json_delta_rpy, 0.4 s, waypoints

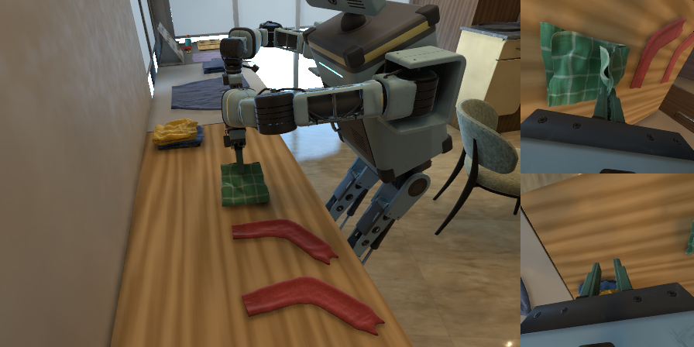R 401 -327 982, 0 0 -100, 2 100 0, 24. L 455 29 888, 5 55 -83, 8 83 55, 2. Base. Camera 579 905 1445, -18 -82 -55, -97 23 -4

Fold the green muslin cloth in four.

{"right": {"position": {"x": -0.1, "y": 0.2, "z": 0.4}}, "left": {"position": {"x": -2.6, "y": -23.8, "z": -17.2}, "rotation": {"roll": 2.7, "pitch": -0.4, "yaw": 0.0}, "grip": 0.03}, "base": {"forward": -0.1, "left": -0.1, "turn_left": 0.0}}
